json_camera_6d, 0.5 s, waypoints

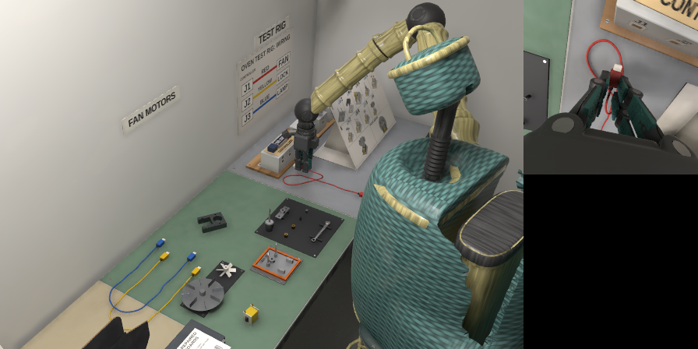R 154 -34 2096, -1 81 59, 49 -51 71, 15. Base. Camera 1276, 1 -81 -59
{"arm": {"position": [0.154, -0.034, 2.096], "rotation": [-0.872, -0.293, 0.392, 0.489, -0.511, 0.706], "gripper": 0.015}, "base": [0.000, 0.000, 0.000]}

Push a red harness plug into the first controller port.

{"arm": {"position": [0.153, -0.035, 2.102], "rotation": [-0.852, -0.312, 0.421, 0.524, -0.498, 0.691], "gripper": 0.000}, "base": [0.000, 0.000, 0.001]}
